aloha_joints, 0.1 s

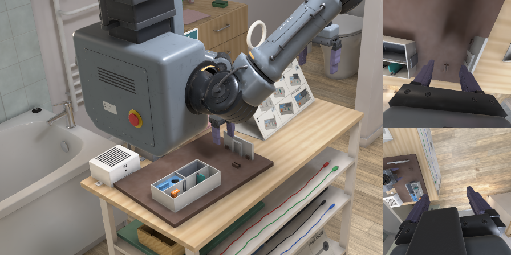R joints 141 29 -129 102 -72 40 154, 485 -207 529, 0 0 -100, 0 -100 0, 94. L joints 76 28 -106 78 -65 -7 45, 512 183 129, 0 -1 -100, 100 -9 0, 62. Torso joints 695. Base. Camera -851 -981 1203, 62 61 -50, 67 -74 -6
[1.332, 0.489, -1.850, 1.361, -1.141, -0.119, 0.786, 0.66, 2.458, 0.511, -2.247, 1.776, -1.261, 0.697, 2.681, 1.00, 0.695, 0.000, 0.000, 0.000]

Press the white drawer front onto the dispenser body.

[1.349, 0.360, -1.862, 1.085, -1.146, -0.015, 0.665, 0.66, 2.457, 0.513, -2.247, 1.777, -1.260, 0.695, 2.682, 1.00, 0.696, 0.000, 0.000, 0.000]
